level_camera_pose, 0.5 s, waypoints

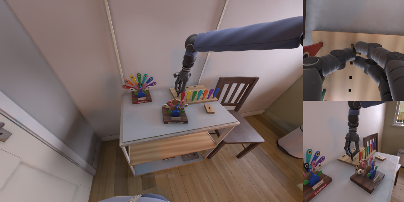R 226 484 681, -8 100 2, -17 -4 98, 0, tips 0 -12 176, 15 12 177, -15 11 178. Base. Camera 1335, 0 66 75, 100 0 0
R557621420492600502483496598000t500500500i500500500m500500500 B500500500

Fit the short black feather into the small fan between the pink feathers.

R554603414495600501432496573000t500513494i500490496m500490496
